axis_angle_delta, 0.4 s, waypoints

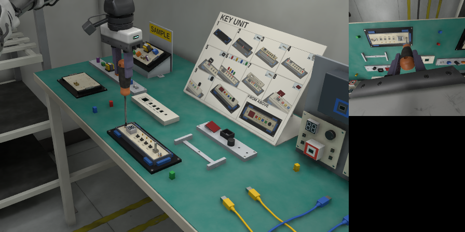R 565 -87 196, 2 1 -100, -19 98 0, 31. Base. Camera 101 -936 602, 52 70 -49, 81 -59 2

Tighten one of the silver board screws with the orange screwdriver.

position: 0.0 -0.1 -0.3; rotation: -0.01 0.00 -1.00 50.8; gripper: 2.2
